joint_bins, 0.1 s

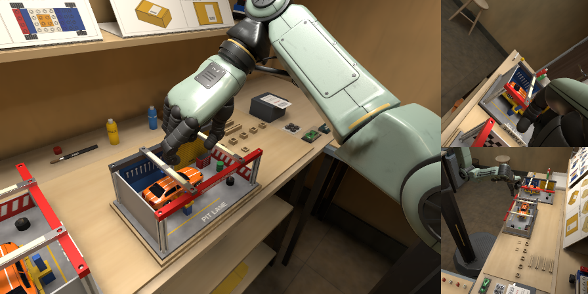R joints 62 -6 119 44 -109 -94, 347 -210 1025, 18 -11 -98, 70 71 5, 39, tips 19 16 140, 20 96 140, 8 53 89, -14 48 79. Torso joints 843. Base. Camera 326 148 1292, -6 -82 -57, -100 2 8

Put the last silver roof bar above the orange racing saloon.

134 120 138 131 129 121 85 128 128 128 128 128 128 128 128 128 128 128 128 128 128 128 128
